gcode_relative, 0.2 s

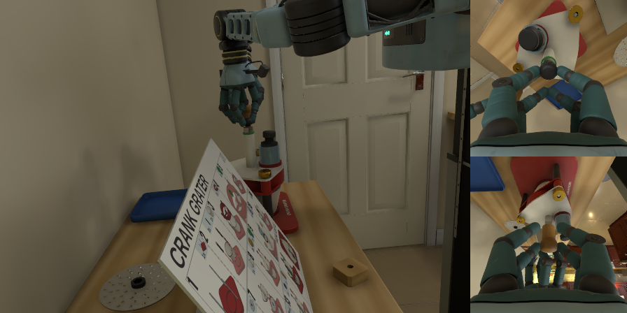R 459 -170 269, 1 53 -85, -100 2 0, 23, tips 19 -20 131, 19 20 131, -19 20 131, -19 -20 131. L 475 -76 258, -1 -1 -100, 66 75 -1, 21, tips 19 18 130, 19 -19 131, -19 -6 127, -19 6 127. Base. Camera 485 810 414, 2 -96 -27, -99 1 -10

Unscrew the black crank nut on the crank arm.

T1 G91 G1 X0.0 Y0.0 Z0.0 A0.0 B0.0 C0.0 S23.4
T1 M100 (middle) 0.0 0.0 -1.0
T2 G91 G1 X2.1 Y7.9 Z0.9 A0.1 B-0.1 C24.3 S5.7
